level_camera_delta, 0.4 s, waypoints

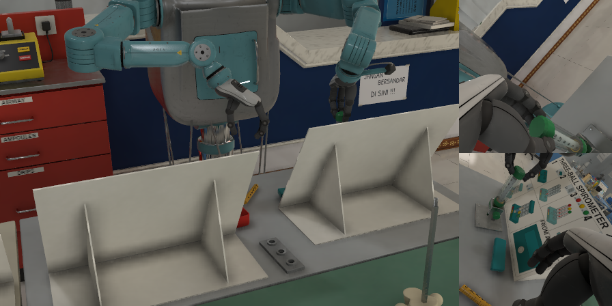R 28 497 1356, 0 100 0, 94 0 -35, 48, tips 15 15 124, 24 78 126, 7 78 125. L 279 487 1427, -1 100 1, 23 1 -97, 24, tips 16 -27 124, 24 -66 125, 6 -66 124. Base. Camera 684, -1 38 93, 100 3 0

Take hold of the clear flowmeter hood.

R500499501500500500501t500500500i500501500m500500500 L501499500499503499485t500485496i499507498m500504498 B500500500
